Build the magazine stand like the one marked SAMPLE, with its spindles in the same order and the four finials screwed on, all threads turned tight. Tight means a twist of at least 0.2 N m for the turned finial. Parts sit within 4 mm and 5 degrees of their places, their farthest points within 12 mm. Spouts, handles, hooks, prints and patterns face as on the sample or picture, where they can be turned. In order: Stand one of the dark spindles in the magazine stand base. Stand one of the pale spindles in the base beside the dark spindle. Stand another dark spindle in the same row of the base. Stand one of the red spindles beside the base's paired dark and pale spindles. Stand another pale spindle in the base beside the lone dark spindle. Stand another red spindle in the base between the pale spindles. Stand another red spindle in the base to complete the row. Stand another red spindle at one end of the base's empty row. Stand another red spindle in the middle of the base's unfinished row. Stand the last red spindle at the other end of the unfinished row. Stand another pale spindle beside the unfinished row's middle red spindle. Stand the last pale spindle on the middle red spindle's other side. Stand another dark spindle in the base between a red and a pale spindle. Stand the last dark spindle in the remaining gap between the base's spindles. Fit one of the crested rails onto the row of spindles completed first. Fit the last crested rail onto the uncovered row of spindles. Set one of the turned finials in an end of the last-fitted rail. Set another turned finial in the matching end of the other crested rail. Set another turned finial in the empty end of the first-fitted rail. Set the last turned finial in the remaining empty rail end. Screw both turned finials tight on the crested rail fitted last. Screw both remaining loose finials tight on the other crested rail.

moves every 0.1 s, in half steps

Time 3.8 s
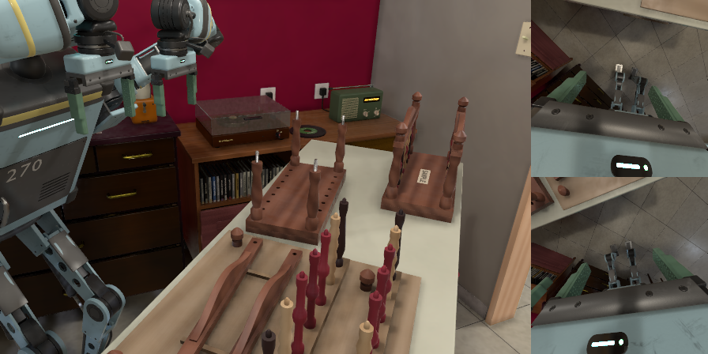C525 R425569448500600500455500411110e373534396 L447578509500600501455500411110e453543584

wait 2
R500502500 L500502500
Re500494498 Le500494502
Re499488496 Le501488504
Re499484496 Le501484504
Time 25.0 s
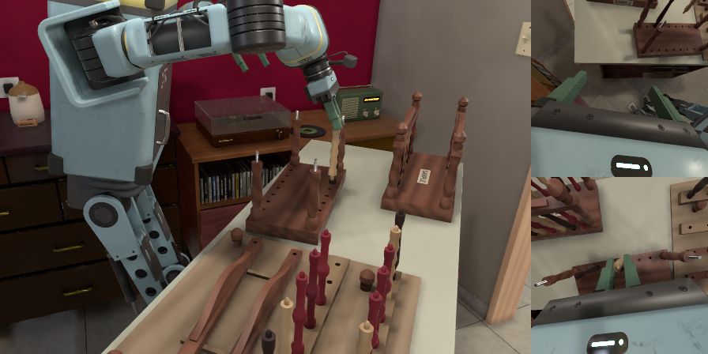C525 R545589512540591487470499405016e497522450 L492577632552577463442500419110e394548683

R511532592
R508544568
R505548542
R502540518e507516523
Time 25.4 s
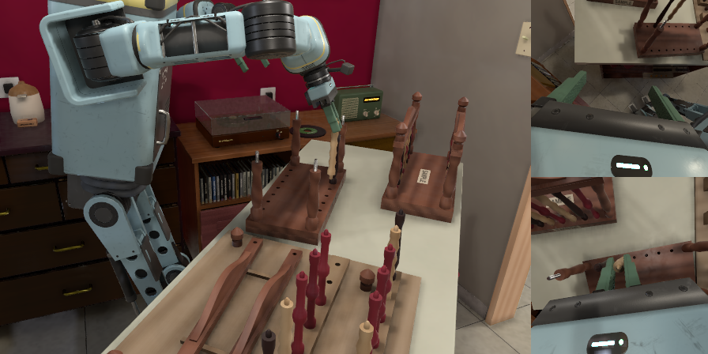C525 R547598527540591487470499405016e501528464 L492577632552577463442500419110e394548683

R501526506
R500512500
hold
hold
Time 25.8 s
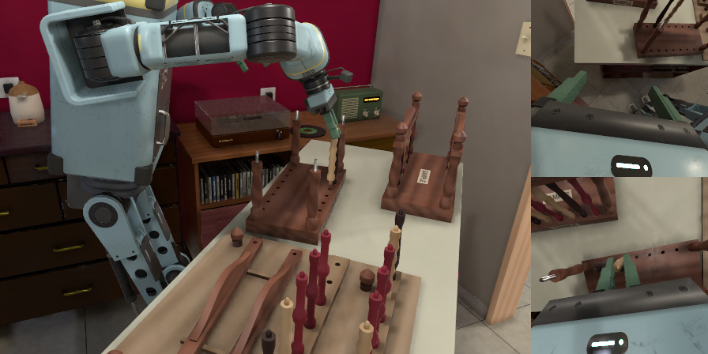C525 R547601528540591487470500405016e502529466 L492577632552577463442500419110e394548683

hold
R500506500
R500514502
R500516502
R500514500
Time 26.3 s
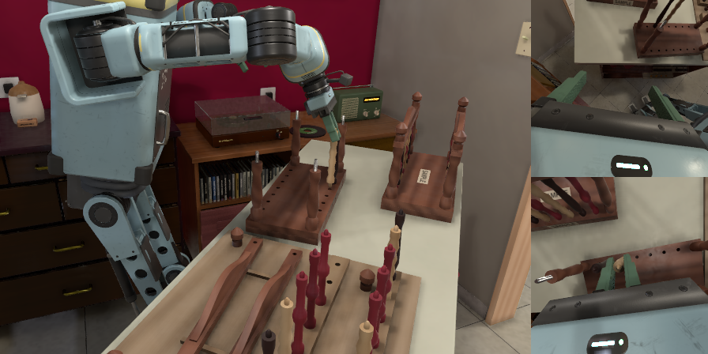C525 R547603528540591487470500404016e502530466 L492577632552577463442500419110e394548683

R500514500
R500516500
R500522500
R500528500
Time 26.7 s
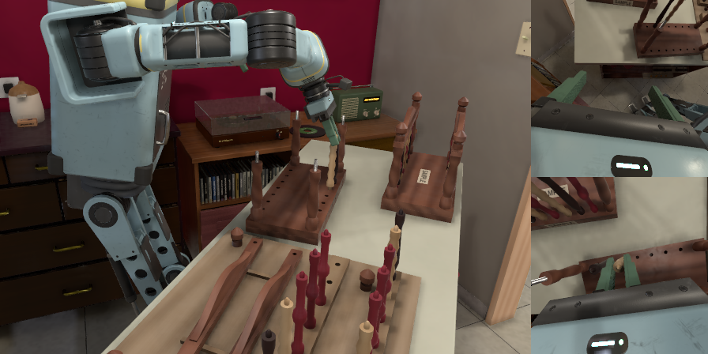C525 R547607529540591487470500404016e502532467 L492577632552577463442500419110e394548683

R502532498
R505530497
R504522497
R504522497
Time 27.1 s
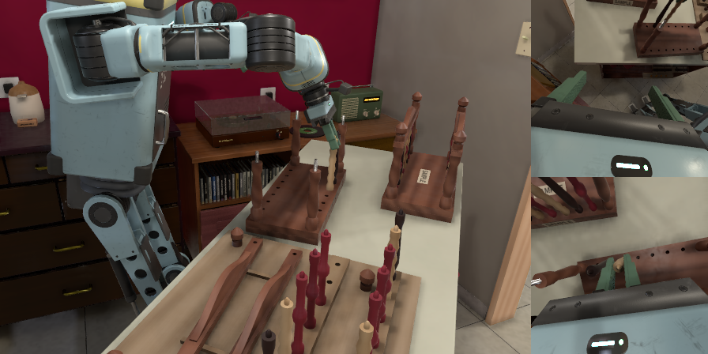C525 R547609529540591487470500404016e502534467 L492577632552577463442500419110e394548683

hold
hold
R502512498
R499504496500500500516
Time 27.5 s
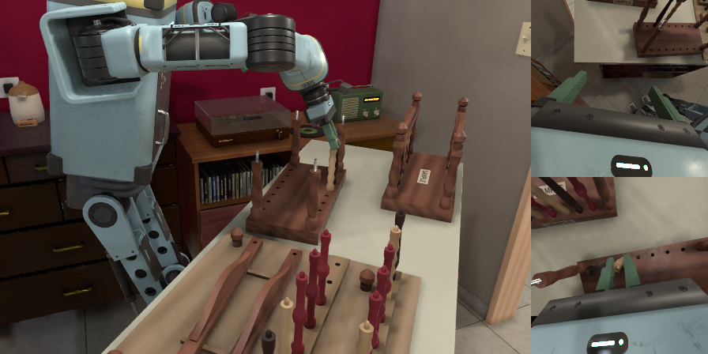C525 R547609529540591487470500405016e502534467 L492577632551577463442500419110e394548683

R500502498
hold
hold
hold
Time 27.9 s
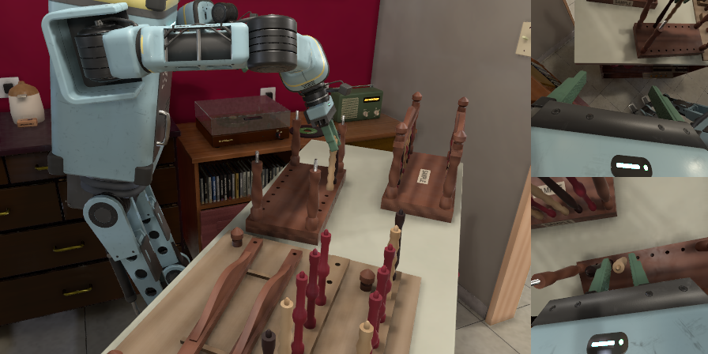C525 R547609528540591487470500404032e503534467 L492577632552577463442500419110e394548683

hold
hold
hold
R500490498
R500478498
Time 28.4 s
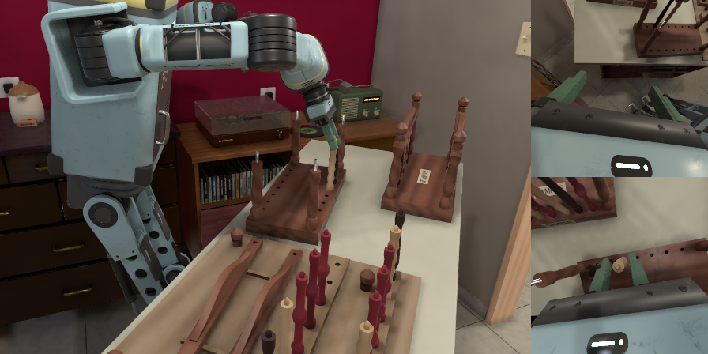C525 R547608528540591487470500404032e502533467 L492577632552577463442500419110e394548683

R500460492
R503448477
R510442449500502500500
R514450421
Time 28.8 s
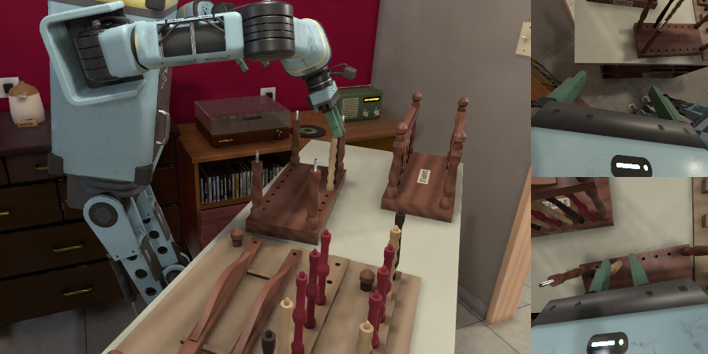C525 R548598523540591487470500405032e501527461 L492577632552577463442500419110e394548683

R519462404500502500500
R521472395500504500500
R521482394500504502500
R521486394e464492426
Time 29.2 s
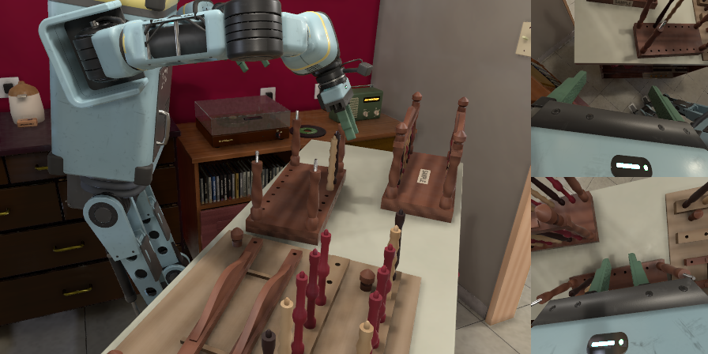C525 R553591499540591487468500405032e495525443 L492577632552577463442500419110e394548683

R522490391500504500500
R522490391
R522494391500504500500
R522488391
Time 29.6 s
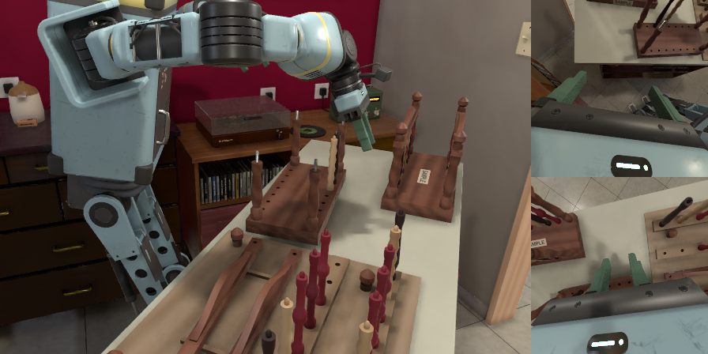C525 R557589478540591486466501406032e487525429 L492577632552577463442500419110e394548683

R520488392500504500500
R521490394
R521498394500504500500e468504464
R520504392
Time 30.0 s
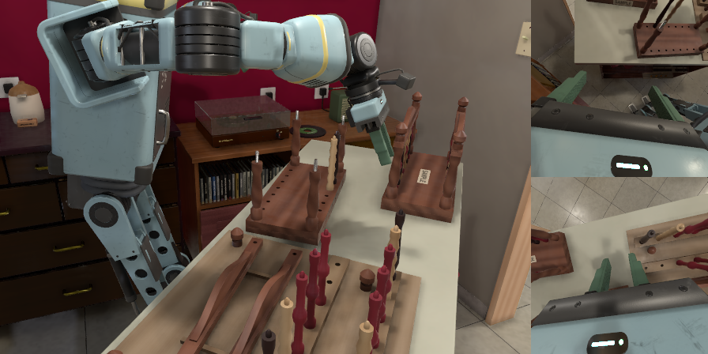C525 R561587455539591486464501407032e479526419 L492577632552577463442500419110e394548683

R521516395498504500500
R518530402
R515542425500502500500
R510548451
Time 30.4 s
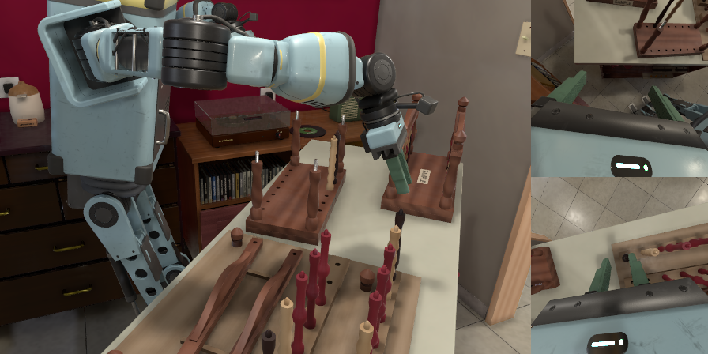C525 R565594434539591485462501408032e475530414 L492577632552577463442500419110e394548683

R505542476
R501528494
R500514502
hold
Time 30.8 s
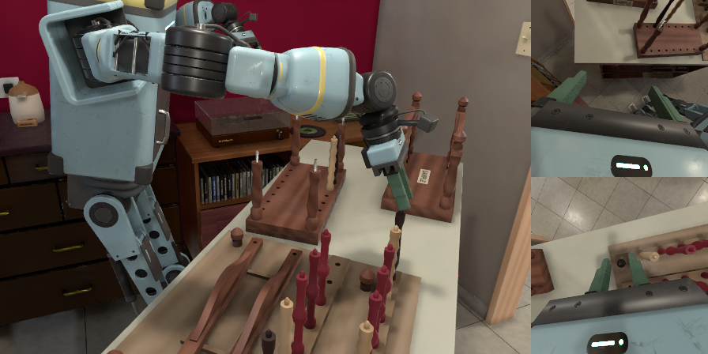C525 R566600432539591485462501408032e475533414 L492577632552577463442500419110e394548683

hold
hold
R500508500
R500520500
R500540500
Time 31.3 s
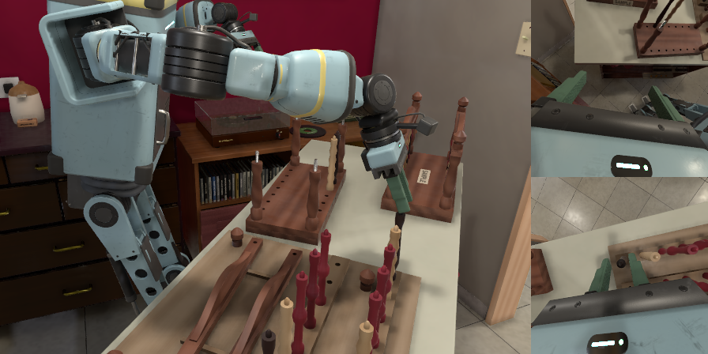C525 R566602432539591485462501408032e475534414 L492577632552577463442500419110e394548683

R500550500
R500544500
R500528500
R500514500
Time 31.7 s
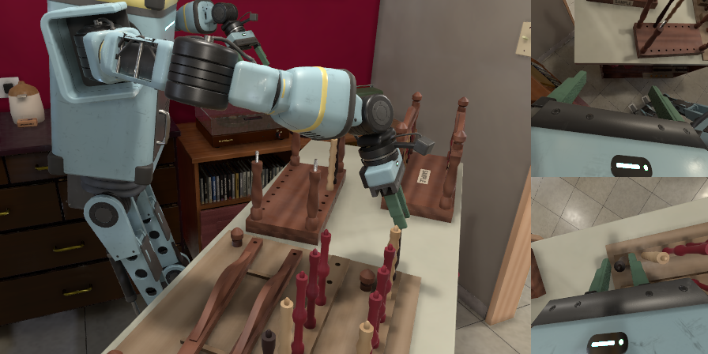C525 R566610432539591485462501408032e476537415 L492577632552577463442500419110e394548683

hold
hold
R500500500500500500468
hold
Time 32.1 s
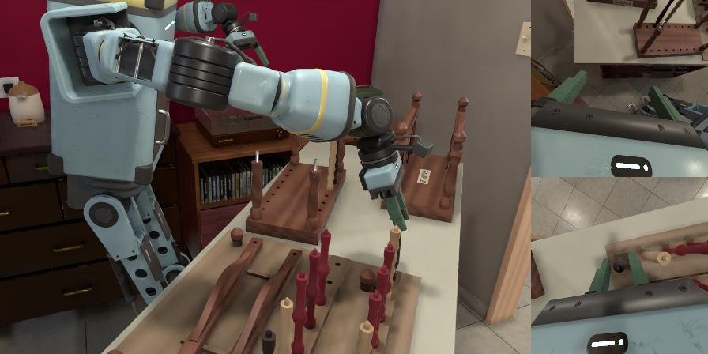C525 R566611432539591485462501408032e476538415 L492577632552577463442500419110e394548683

hold
hold
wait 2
R500490500
R498478500e498484498
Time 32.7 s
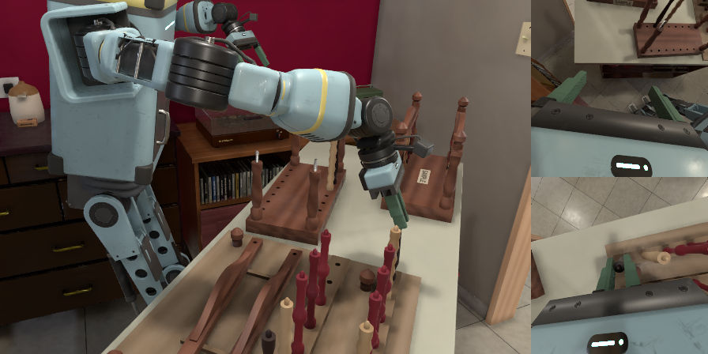C525 R566610432539591485462501408016e476537415 L492577632552577463442500419110e394548683

R499458504
R497444513
R485438536
R472442561
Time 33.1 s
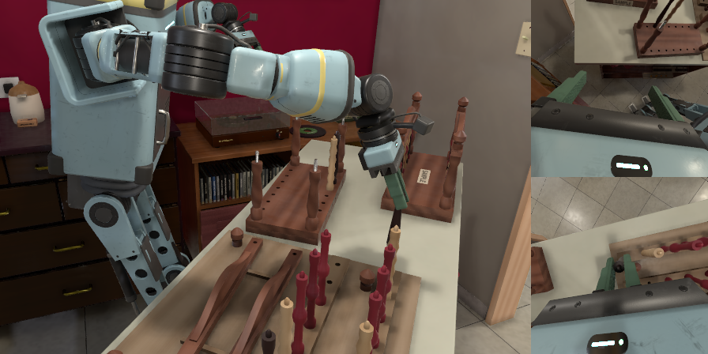C525 R564600436539591485462501408016e475532414 L492577632552577463442500419110e394548683

R464452581
R460466592
R457478597
R455484599e521478524
